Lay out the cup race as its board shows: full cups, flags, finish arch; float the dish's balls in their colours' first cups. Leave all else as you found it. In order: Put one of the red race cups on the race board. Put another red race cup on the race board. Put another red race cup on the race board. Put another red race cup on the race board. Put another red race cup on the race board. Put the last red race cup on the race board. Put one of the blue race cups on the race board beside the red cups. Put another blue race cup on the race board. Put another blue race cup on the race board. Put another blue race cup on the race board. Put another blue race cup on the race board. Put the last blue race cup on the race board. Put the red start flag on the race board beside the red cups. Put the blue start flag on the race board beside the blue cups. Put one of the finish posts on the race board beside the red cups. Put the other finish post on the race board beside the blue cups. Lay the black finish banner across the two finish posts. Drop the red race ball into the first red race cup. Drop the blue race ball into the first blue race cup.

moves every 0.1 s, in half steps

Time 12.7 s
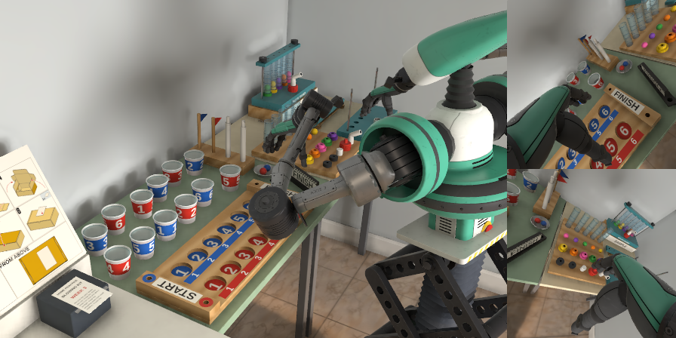C529 R604692681501600500436501577096t515488623i521606624m504606625r487607622l472604602e703624661 L530692616500600500564499423096t515512623i521394624m504394625r488393622l472396602e515682527

hold
R510500502 L484494496
R524502506 L458488492
R538504510500498500500 L430478483
R548506512 L410472475502500502500
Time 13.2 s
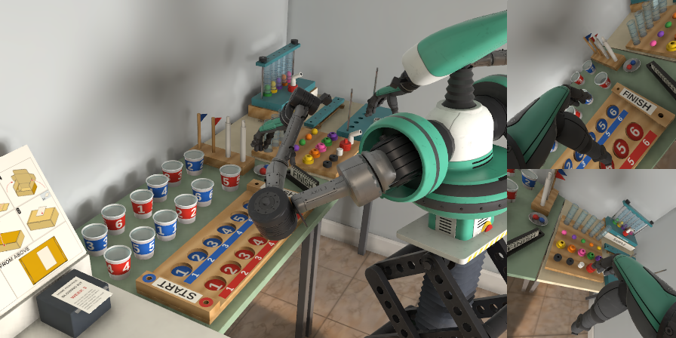C529 R610692683501600500435501576096t515488623i521606624m504606625r487607622l472604602e709632659 L519689614500600500564499423096t515512623i521394624m504394625r488393622l472396602e514679523

R550506512502496500500 L400468467
R550508512502496500500e534682468 L396466461502498502500
R550510512500496500500e514662458 L398466453502498502500
R554510515500498498500e510622450 L403466447504500504500
R554508513500496498500 L407466441
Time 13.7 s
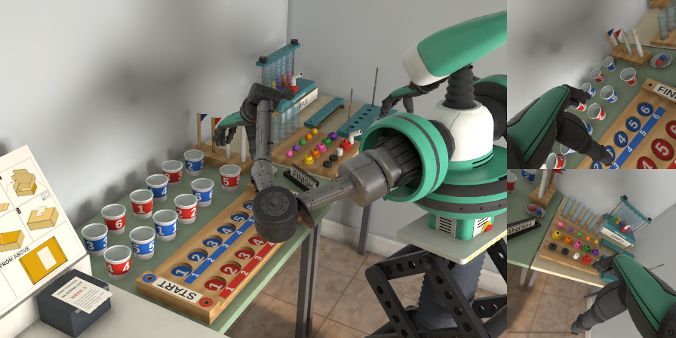C529 R622695686500600500432500573096t515488623i521606624m504606625r487607622l472604602e718672650 L493680602498600502564502423096t515512623i521394624m504394625r488393622l472396602e515670507

R554508513500496498500 L411466435502498502500
R556510515500496496500 L415468429502498502500
R554510515 L421466427502500504500e523448442
R552508512502498498500 L433468433e516492470
R552508512502496500500 L447478441e510522490
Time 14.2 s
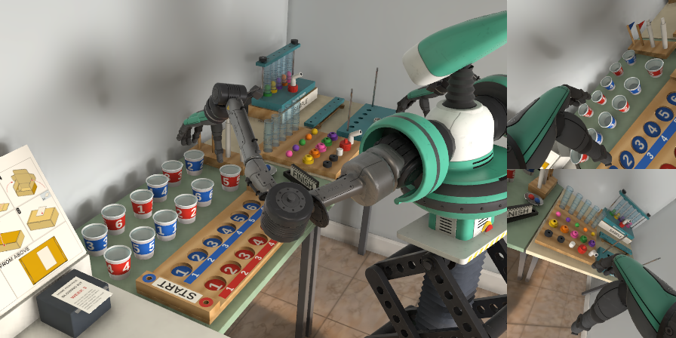C529 R636697689500600500430500571096t515488623i521606624m504606625r487607622l472604602e719686637 L472672585497600504564505424096t515512623i521394624m504394625r487393622l472396602e519659493

R548508510 L466488460500498500500e506522496
R542508510500498498500 L486494482
R528506508 L498498498
R512502504
R502500500
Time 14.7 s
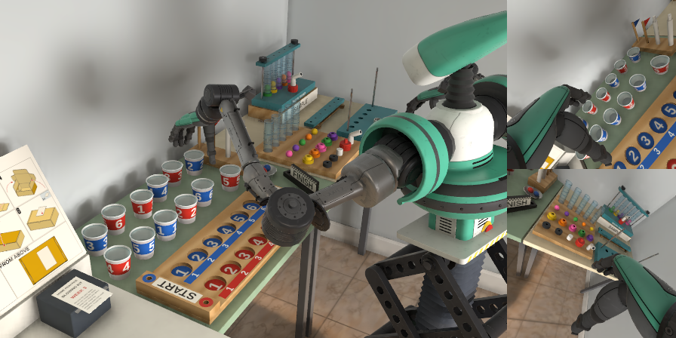C529 R644699691501600500428500570096t515488623i521606624m504606625r487607622l472604602e720690629 L469671581497600504565505424096t515512623i521394624m504394625r488393622l472396602e520662493

hold
hold
hold
B501501501
B505505507
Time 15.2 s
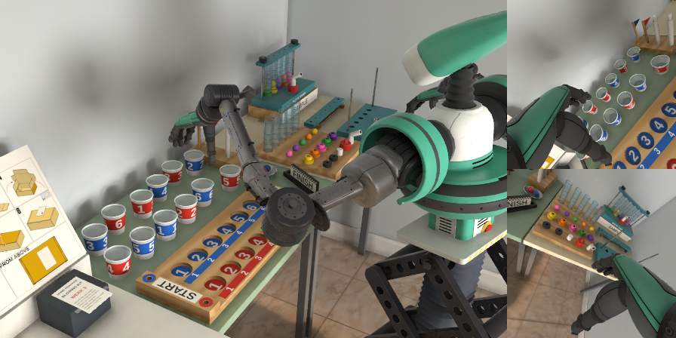C529 R643699691501600500428500570096t515488623i521606624m504606625r487607622l472604602e720690630 L469671581497600504565505424096t515512623i521394624m504394625r488393622l472396602e519662493

B513511519
B522519531
B530527542
B535532549
B538535554
